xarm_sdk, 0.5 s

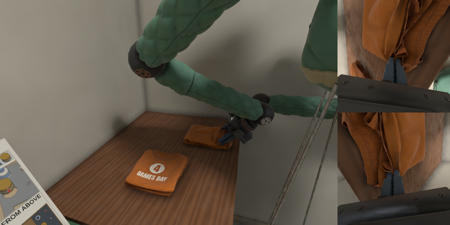R 546 -236 32, 61 34 -72, 63 35 69, 4. L 480 -116 33, 61 34 -72, -63 -35 -70, 3. Base. Camera 26 562 501, 71 -59 -38, -65 -76 -4
right.set_servo_cartesian([545.6, -235.6, 32.3, 136.0, -0.1, 118.8])
right.set_gripper_position(27)
left.set_servo_cartesian([479.8, -116.3, 33.2, -135.8, -0.1, -60.8])
left.set_gripper_position(25)
base.move(0.0, 0.0, 0.0)

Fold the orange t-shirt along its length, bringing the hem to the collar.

right.set_servo_cartesian([545.4, -235.8, 27.8, 136.0, -0.1, 118.8])
right.set_gripper_position(0)
left.set_servo_cartesian([479.0, -116.7, 27.5, -135.8, -0.1, -60.9])
left.set_gripper_position(0)
